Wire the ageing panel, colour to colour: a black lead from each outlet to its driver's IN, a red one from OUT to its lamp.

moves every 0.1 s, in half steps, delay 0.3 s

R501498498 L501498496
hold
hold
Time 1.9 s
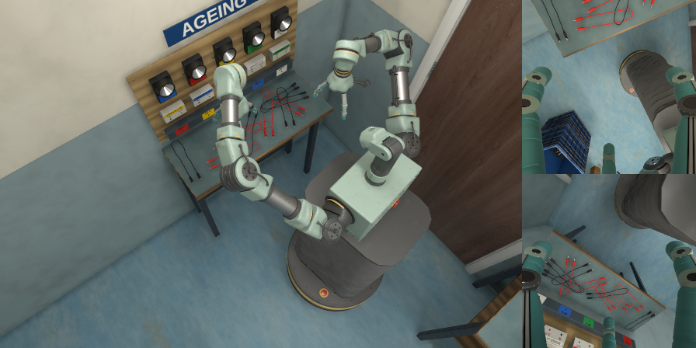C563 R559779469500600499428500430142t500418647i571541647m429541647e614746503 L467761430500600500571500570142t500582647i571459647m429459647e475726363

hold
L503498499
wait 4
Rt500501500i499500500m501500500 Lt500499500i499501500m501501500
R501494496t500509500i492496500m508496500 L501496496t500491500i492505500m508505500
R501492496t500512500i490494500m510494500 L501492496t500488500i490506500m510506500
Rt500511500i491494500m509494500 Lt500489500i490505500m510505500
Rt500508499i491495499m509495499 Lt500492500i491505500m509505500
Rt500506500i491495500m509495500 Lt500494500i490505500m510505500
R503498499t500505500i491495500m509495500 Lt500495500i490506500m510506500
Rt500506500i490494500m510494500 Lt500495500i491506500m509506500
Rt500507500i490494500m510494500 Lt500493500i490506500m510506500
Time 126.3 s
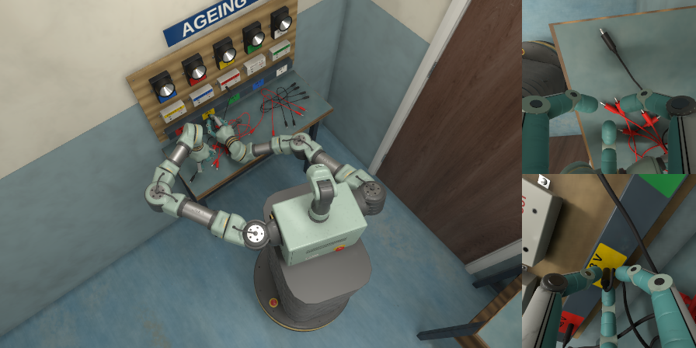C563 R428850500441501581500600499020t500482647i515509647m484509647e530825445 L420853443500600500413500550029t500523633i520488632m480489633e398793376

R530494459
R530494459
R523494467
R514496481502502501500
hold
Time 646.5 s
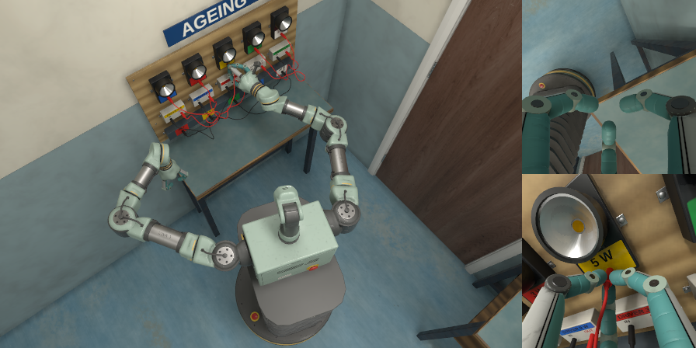C563 R456791524432497573533588534006t500488644i508505644m490505644e559804450 L391851421500600501441500581029t500522632i519489633m480488632e371791353

Rt500499500i501500500m499500500 L516470495508486500500
Ri501500500m499500500 L530442491516472501500
L542416486523456499500
R509496490i499500499 L556390482531442495500
R514496483t500499499i500500499m500500499 L565374479537434491500
R525496468 L572366477540430487500
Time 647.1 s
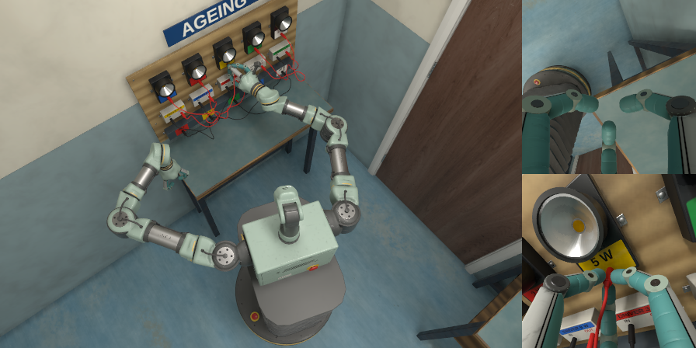C563 R456791524432497573533588534010t500486645i510506645m488507645e560804450 L394845420499600506433495574029t500522632i519489633m480488632e370789349

R538498451t500499500 L574362477543428484500
R556498429t500498501i503502501m498502501e566522496 L574362477542428480500e507456490
R567500412t500497502i505503502m497502502 L574362479543428476500
R577502401502504501500i505503502m496502502 L574362479543432470500
R585508397504510501500t500497501 L572362477544434466500
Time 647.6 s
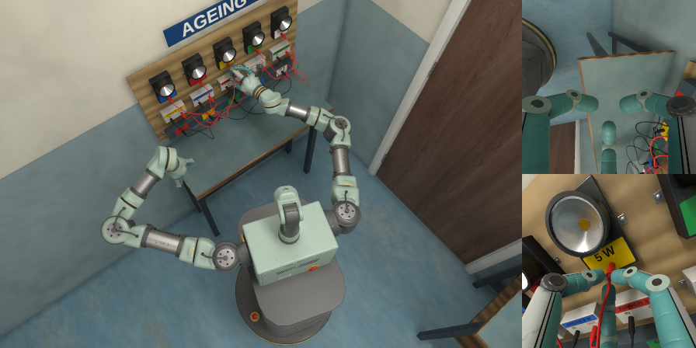C563 R460791518432497573533588534011t500485644i510506644m488507644e567806450 L408819417497594533406486530029t500522632i519489633m480488632e370783343

R593520397506522502500i502502501m498501501 L572364479544438461500
R601532400510534503500 L570366478544440459500
R610544404513548504500i501501501 L567376481540446458500
R613550408515556505500 L558390483537454461500
R609548415515558505500 L544418487528466471500
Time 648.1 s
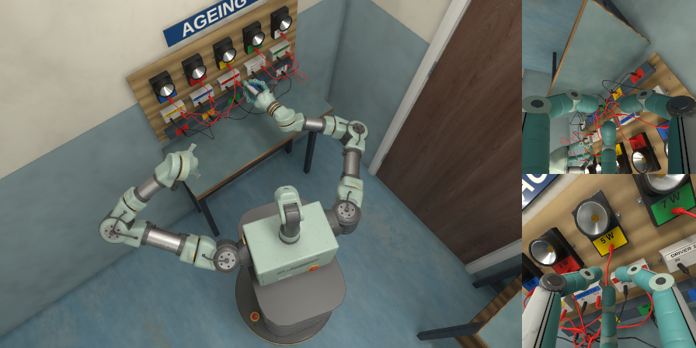C563 R477794497437495578535588533021t500481646i516509646m484509646e584814447 L423789413494580560402508479029t500522632i519489633m480488632e374771345

R597544424515552505500 L530444491519478481500
R574532444511540504500 L516470495510488488500
R550524461508528502500 L508486496
R526510479504516501500
R511504491
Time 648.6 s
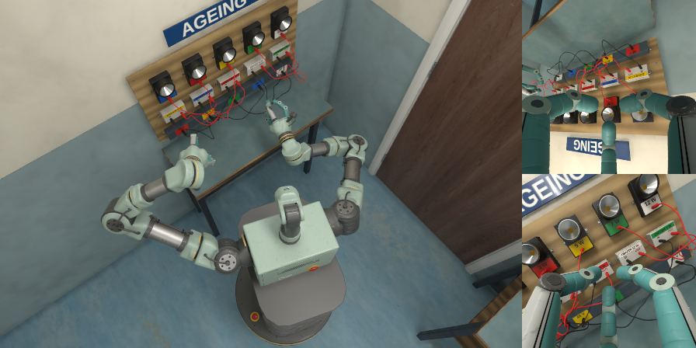C563 R501804480470485594544585528022t500481646i517510647m484509647e582835442 L433769411491566574416536458029t500522632i519489633m480488632e379762348

hold
hold
hold
hold
R501498498
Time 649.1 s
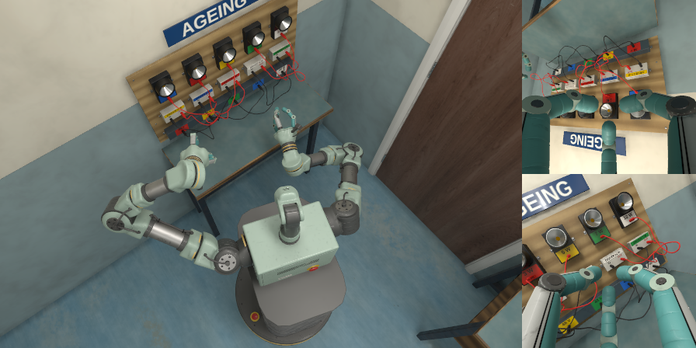C563 R506806476479483596546585526022t500481646i517510647m484509647e580839441 L433769411491566575418538458029t500522632i519489633m480488632e379762348

R499498497
hold
R501498498
hold
hold
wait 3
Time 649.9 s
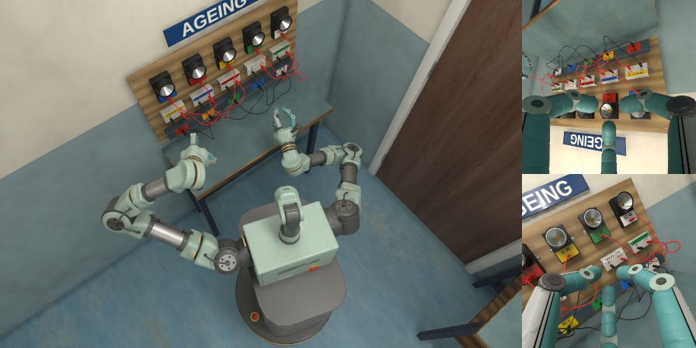C563 R505806476479483596546585526022t500481646i517510647m484509647e580839441 L433769411491566575418538458029t500522632i519489633m480488632e379762348

hold
hold
hold
hold
hold
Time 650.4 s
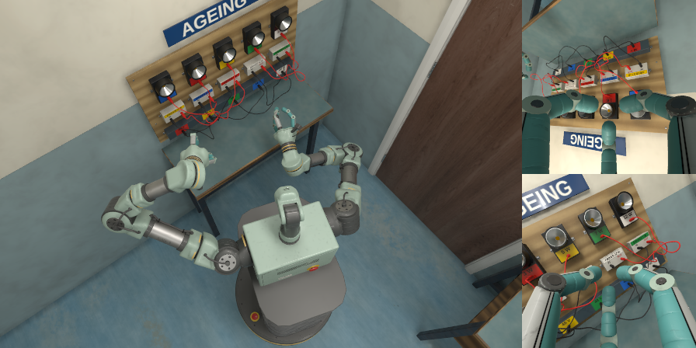C563 R505806476479483596546585526022t500481646i517510647m484509647e580839441 L433769411491566575418538458029t500522632i519489633m480488632e379762348

hold
R501498498
done
